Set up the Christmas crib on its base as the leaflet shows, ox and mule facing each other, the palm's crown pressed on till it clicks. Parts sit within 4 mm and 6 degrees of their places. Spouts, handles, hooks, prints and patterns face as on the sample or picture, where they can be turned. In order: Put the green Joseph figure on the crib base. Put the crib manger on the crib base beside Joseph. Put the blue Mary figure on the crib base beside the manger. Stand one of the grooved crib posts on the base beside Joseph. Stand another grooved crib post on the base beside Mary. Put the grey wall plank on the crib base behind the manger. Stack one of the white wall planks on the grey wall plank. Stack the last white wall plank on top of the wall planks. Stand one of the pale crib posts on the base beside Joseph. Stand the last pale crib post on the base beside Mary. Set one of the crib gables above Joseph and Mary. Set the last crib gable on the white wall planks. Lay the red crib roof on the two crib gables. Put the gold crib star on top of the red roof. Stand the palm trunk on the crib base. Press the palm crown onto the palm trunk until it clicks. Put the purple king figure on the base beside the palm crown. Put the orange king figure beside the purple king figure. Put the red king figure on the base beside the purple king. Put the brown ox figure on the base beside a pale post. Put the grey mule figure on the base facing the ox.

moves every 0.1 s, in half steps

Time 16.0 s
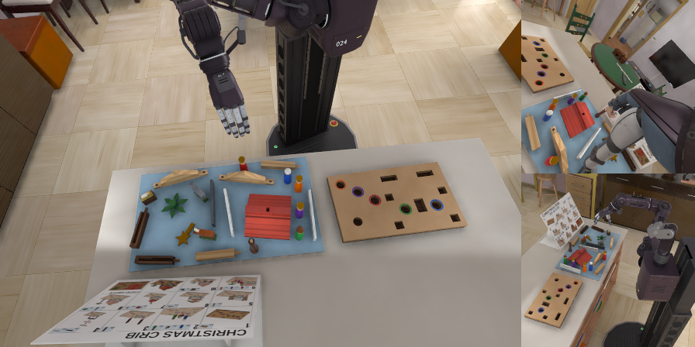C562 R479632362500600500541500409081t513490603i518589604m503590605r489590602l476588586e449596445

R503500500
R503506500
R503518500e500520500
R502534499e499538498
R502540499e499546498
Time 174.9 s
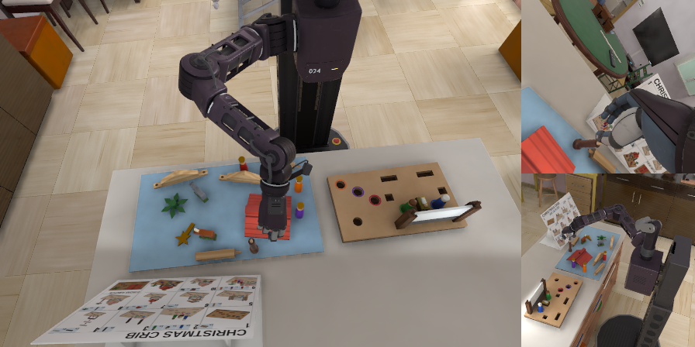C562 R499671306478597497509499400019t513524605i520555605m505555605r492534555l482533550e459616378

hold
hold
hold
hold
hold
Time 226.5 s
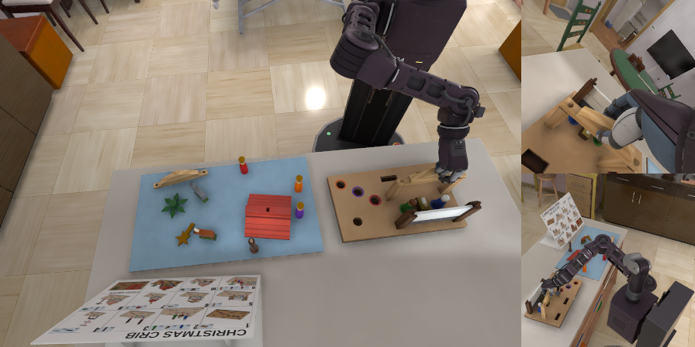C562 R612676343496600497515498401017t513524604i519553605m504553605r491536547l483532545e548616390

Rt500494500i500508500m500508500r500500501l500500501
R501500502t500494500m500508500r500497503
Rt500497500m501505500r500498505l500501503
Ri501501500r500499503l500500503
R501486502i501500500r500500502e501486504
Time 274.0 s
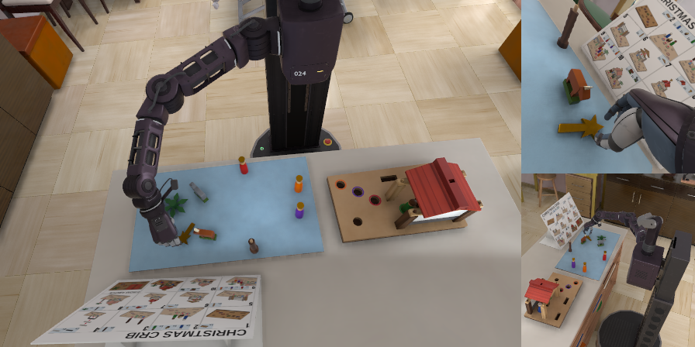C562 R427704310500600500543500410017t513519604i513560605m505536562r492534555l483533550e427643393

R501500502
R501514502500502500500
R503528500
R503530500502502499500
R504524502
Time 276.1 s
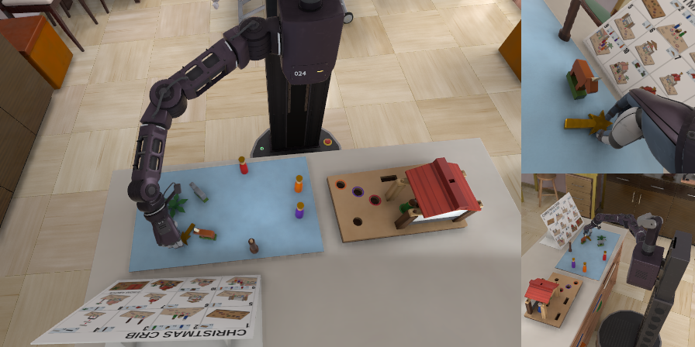C562 R427710310501600500542500409008t513525604i513555605m506537559r492534553l482533548e428646392

R503446500503500503500t501515495i502484495r500500498
R504422499513500507500t501509497i502490497m500500497r500500498l500500498e504452486
R510412500523500512500t500507498i501491498r500500498l500500498
R541416503521492519500t500508498m500500497r500500498
R576430508512484524500t501511497i502489497r500500498l500500498
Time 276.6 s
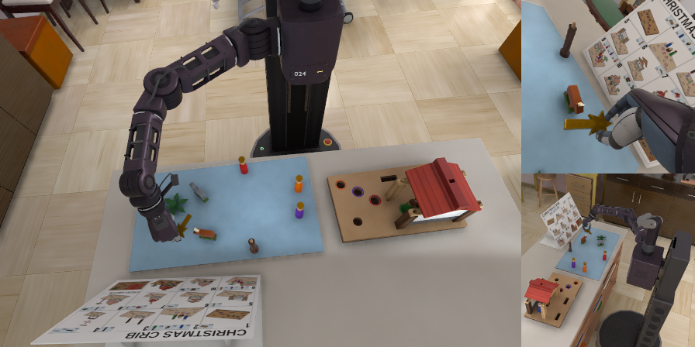C562 R432691310489599513545516412009t513524604i512555605m506537555r492534550l482533545e429635390

R600446512497478525500t501513496i502487496m500500498r500501498l500501498
R609456515488476523500t501515496i502485496m500501498
R615464518482474519500t501516495i502484495e496466511
R615468518478472518500t501515496i502486496r499501499l500501499
R615472518477472516500t502516495i503484494
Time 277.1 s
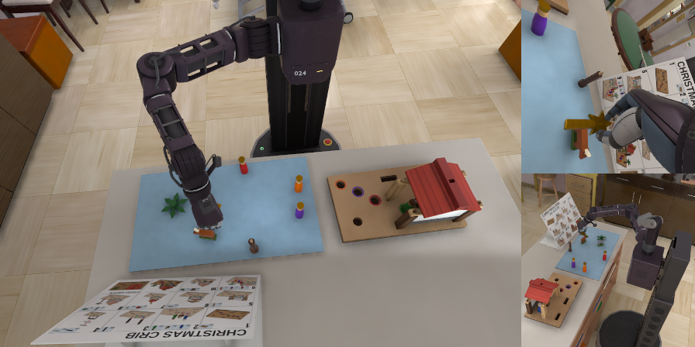C562 R459680314469595494560515421009t513525604i512555606m506538553r492535548l482534543e428625392

R615472518477474513500t501514496i502485495
R615470518477476513500t501509498i502491498r500501499
R615470518476474514500t500508498i501492498e528476475
R612472518474476513500t501508498r500501500e531476472
R612472518474476513500e538480467
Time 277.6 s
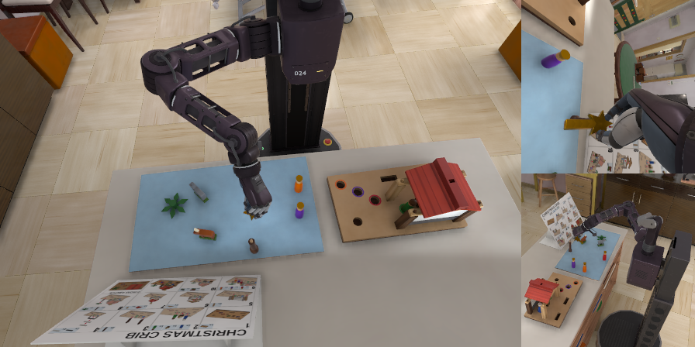C562 R488673318462586466575507434010t513525604i512555606m506538553r491536547l482535543e434619387

R612472518475476510500m500500501e541486465
R612472518473476509500e547488462
R613472517472476507500e553488460
R611474516471478505500e555492460
R609474517468480502500e558498461
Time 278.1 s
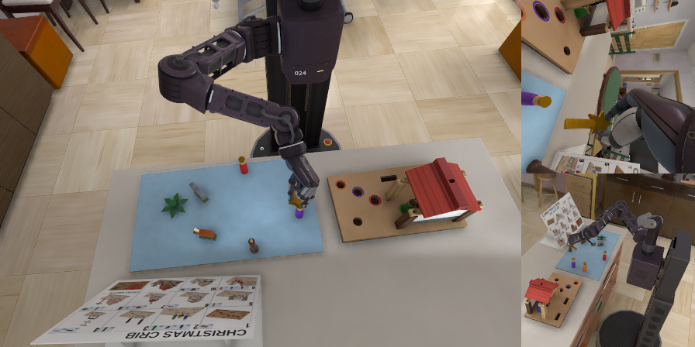C562 R517665321467572439587498450010t513525604i512555606m506538553r491536547l482535543e447616377

R609472517469480499500e562502463
R609472517468480495500e564506464
R609474517467480494500e569512465
R611472516465482492500e570514466
R611474516467482491500t500510497i502489497e577522469
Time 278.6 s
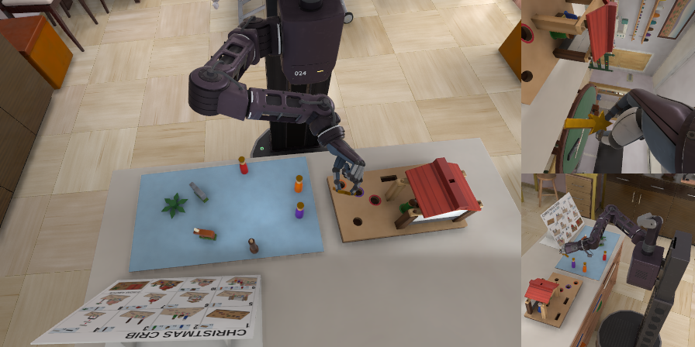C562 R546657325482551416593481469010t513525604i512555606m506538553r491536547l482535543e465618368

R609474515467484488500t500509497i502490497e578524473
R608474516469484487500t500511497i502489497m500500499e579526477
R608474516469486484500t501513496i502487496e583528482
R611474516469486484500t501515496i502486496e588524488
R612474515471488483500t502517495i502484495e592530493
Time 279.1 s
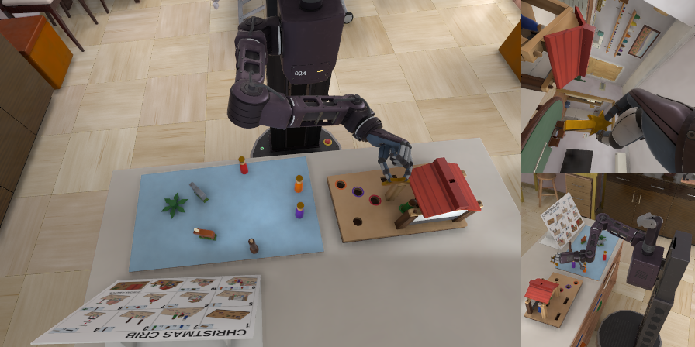C562 R574650329499528404592462488009t512525604i513555606m506538553r491536547l482535543e487624363

R612472515472488481500t502518494i502482494e587546497
R609474515474490480500e580572500
R607478514474490480500i503482494
R602486512475492479500
R592496513479492481500e575606527
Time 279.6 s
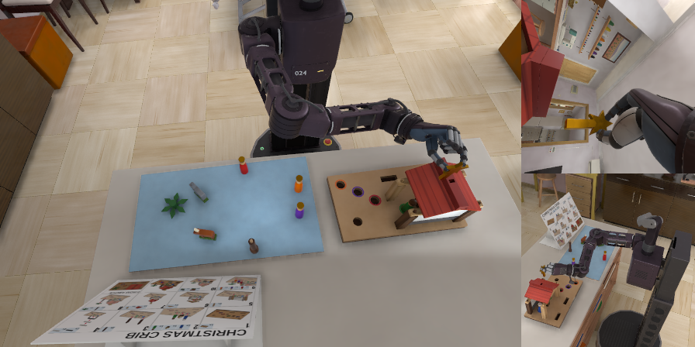C562 R602644332510505401583445506009t513525604i512555605m506538553r491536547l482535543e510638365

R564516510487496487500e548616528
R530534502492498493500e524588524
R510524502e507540512
Rt501512496i502487496
Rt501507498i502492498
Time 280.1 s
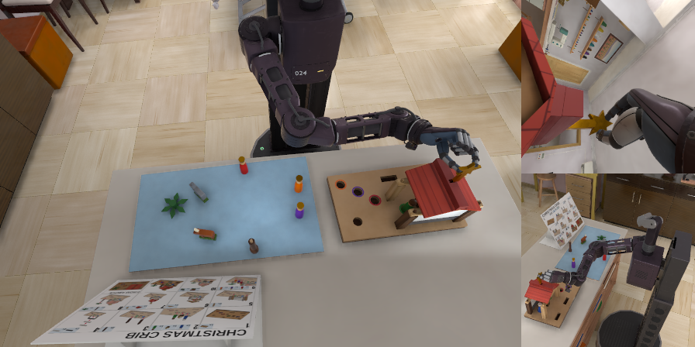C562 R609648333512500401581442510009t512525604i512555605m506538553r491536547l482535543e517656370

R500500500
Rt501508498i501492498m500500501
Rl501499502
hold
hold
Rl501499501
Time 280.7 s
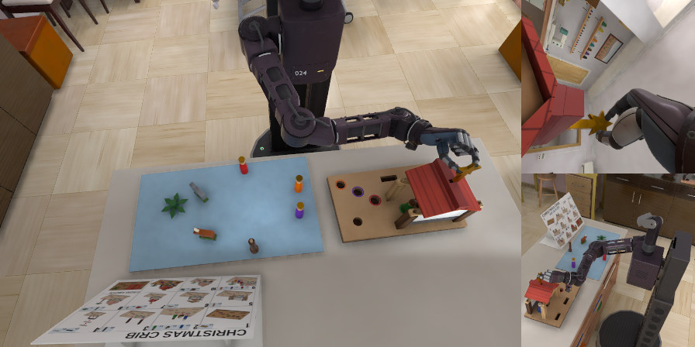C562 R609648333512500401581442510010t513524604i513555606m506538553r491536548l482534544e517656370

hold
Rl501499501
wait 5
R500500503
R498500501
R498500501
hold
R500500503
hold
hold
R498500504499502498500
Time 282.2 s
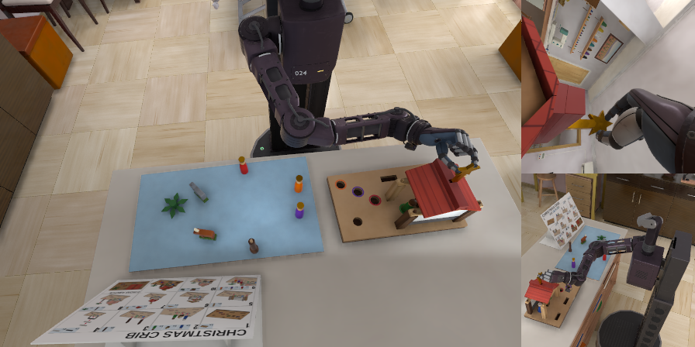C562 R608648333512500401581442510010t513524604i513555605m506538553r491536548l483533545e516656370

R498502507e501518504
R499506506497502500500e501524507
R500508503e501522507
R501512502e499516506
R500512503
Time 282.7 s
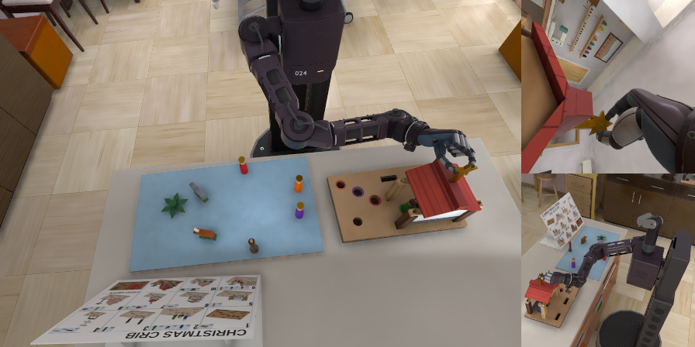C562 R608650334511498401580441509009t512525604i512556606m506538553r491536548l483533545e517660371

R501512502
R500500500
R502498499
Rl500499501
hold
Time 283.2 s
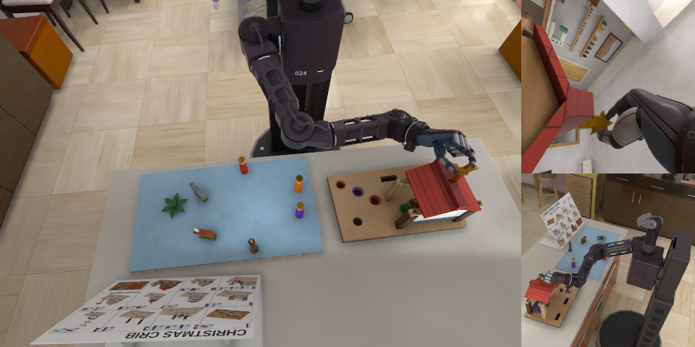C562 R608650334511499401580441509009t512526604i512557606m506538553r491536548l483532545e517661371

hold
hold
R501494502
R501490502t501507498
R501490502
hold
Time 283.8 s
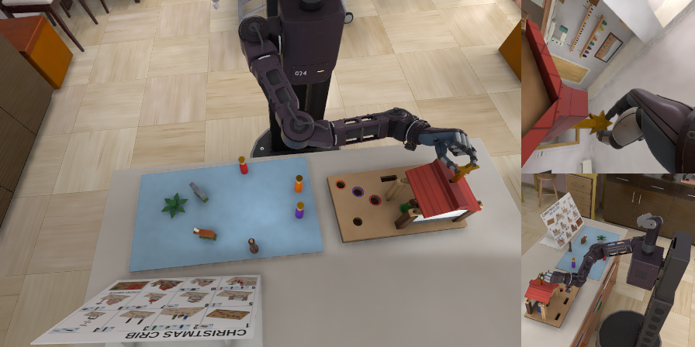C562 R608649334511499401580441509009t512526604i512556606m506538553r491536548l482532546e517660371

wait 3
R499500498
R499502498
R498506501
R500510503
R501510502
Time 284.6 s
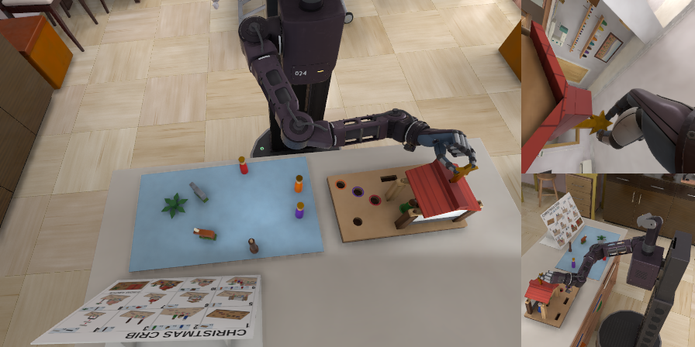C562 R608650333511499401580441509009t512526604i512556606m506538553r491536548l482532546e516661371

R500510500
R500512500
R500498500
hold
hold
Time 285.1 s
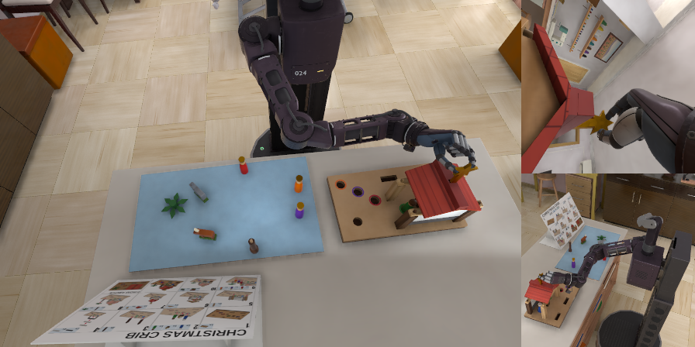C562 R608650333511499401580441509009t512527604i512557606m506538553r491536548l482532546e517661371

hold
hold
hold
R500500500
R500502500
hold
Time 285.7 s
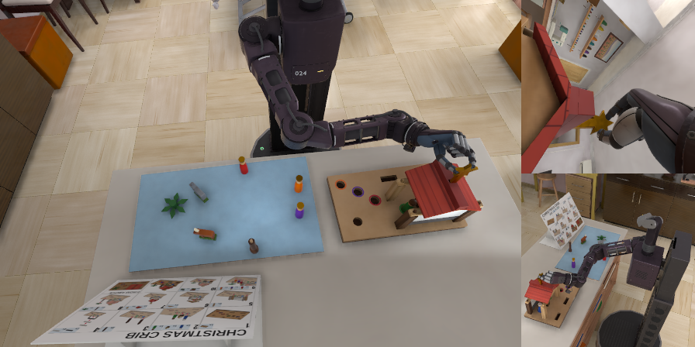C562 R608650333511499401580441509009t512527604i512557606m506538553r491536548l482532546e516661371

hold
hold
R501504502
R500502500
R500498500
R499500498
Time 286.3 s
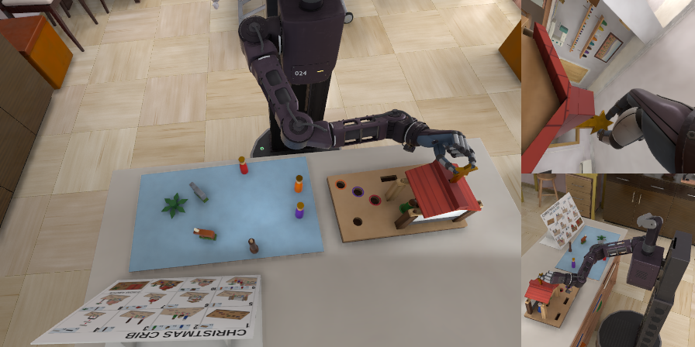C562 R608650333511499401580441509009t512526604i512557606m506538553r491536548l482532546e516661371

R500498500
R501498504
hold
R501502504
R500502503
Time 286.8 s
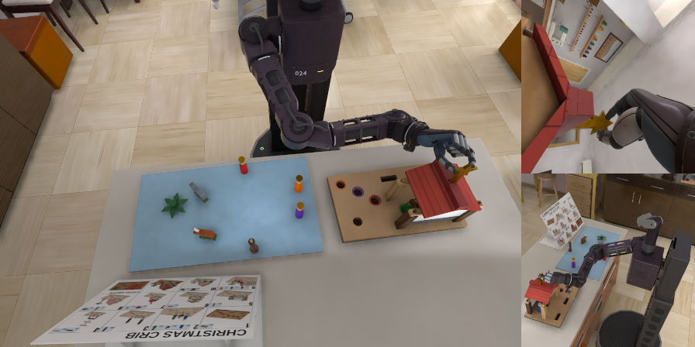C562 R608650334511499401580441509009t512526604i512557606m506538553r491536548l482532546e516661371

R500504503
hold
R500502500
R500502497
R503500497
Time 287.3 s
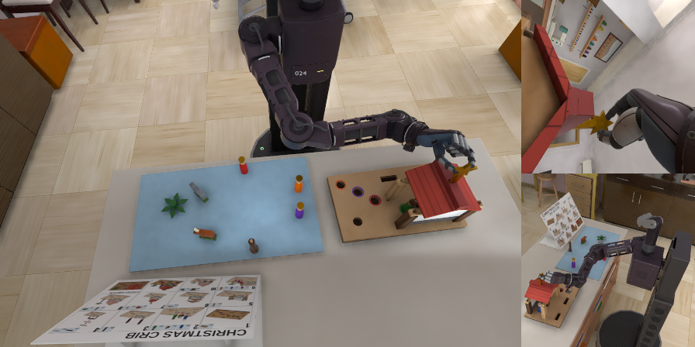C562 R608651334511499401580441509009t512526604i512557606m506538553r491536548l482532546e516662371

R505500496
R504500499
R502496499
R499498498
R497498500
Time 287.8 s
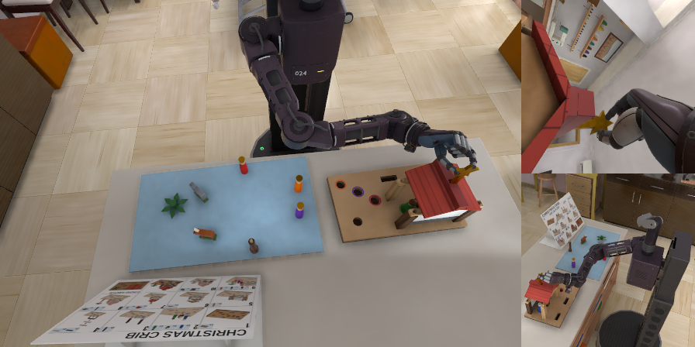C562 R608650333511499401580441509009t512526604i512557606m506538553r491536548l482532546e517661371

R497496503
hold
R498500501
hold
R501504502
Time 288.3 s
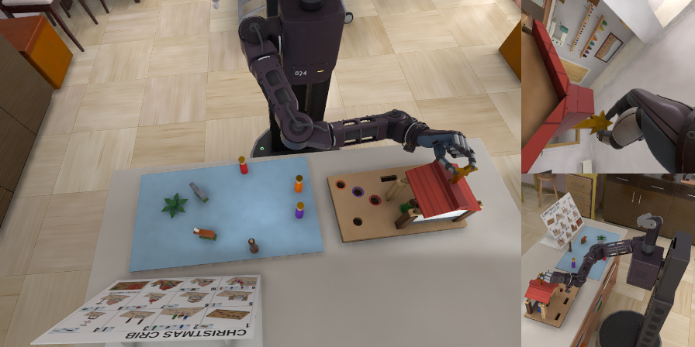C562 R608650333511499401580441509009t512526604i512557606m506538553r491536548l482532546e516661371

R501504502
R501504502
hold
R500504500
hold
R498500501501500502500
hold
